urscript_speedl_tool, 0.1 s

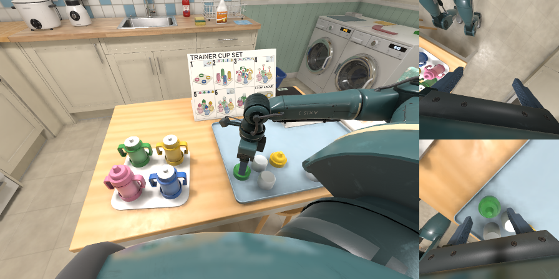R 116 453 348, 0 100 -1, 32 1 95, 77. L -429 158 -73, 0 100 0, -85 0 -53, 110. Base. Head -32 45. Camera 530, 0 71 71, 100 0 0

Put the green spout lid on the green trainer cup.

speedl(in_tool([0.002, 0.004, 0.163, 0.00, 0.00, 0.00]), a=5) # right
rq_move(76) # right
speedl(in_tool([0.000, 0.000, 0.000, 0.00, 0.00, 0.00]), a=5) # left
rq_move(0) # left
set_base([0.000, 0.000, 0.00])
set_head([0.00, 0.00])
